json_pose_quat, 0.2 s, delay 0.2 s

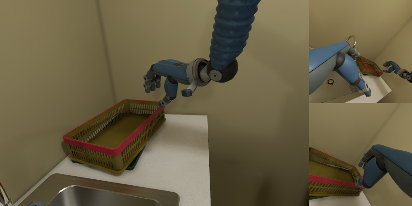R 697 -558 243, 48 -40 -78, 66 -42 62, 57, tips 27 33 198, 37 116 199, 7 117 200, -22 118 194. L 605 31 267, -7 -95 -31, -98 13 -17, 154, tips 26 17 196, 37 -167 198, 7 -168 200, -22 -169 194. Camera 504 100 468, 28 -89 -36, -96 -26 -9
{"right": {"position": [0.697, -0.558, 0.243], "rotation": [0.304, 0.833, 0.444, 0.126], "gripper": 0.057, "thumb": [0.027, 0.033, 0.198], "index": [0.037, 0.116, 0.199], "middle": [0.007, 0.117, 0.200], "ring": [-0.022, 0.118, 0.194]}, "left": {"position": [0.605, 0.031, 0.267], "rotation": [0.393, 0.497, -0.640, 0.434], "gripper": 0.154, "thumb": [0.026, 0.017, 0.196], "index": [0.037, -0.167, 0.198], "middle": [0.007, -0.168, 0.200], "ring": [-0.022, -0.169, 0.194]}}

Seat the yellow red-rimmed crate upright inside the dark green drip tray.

{"right": {"position": [0.734, -0.534, 0.204], "rotation": [0.306, 0.766, 0.565, 0.025], "gripper": 0.058}, "left": {"rotation": [0.393, 0.496, -0.640, 0.435]}}
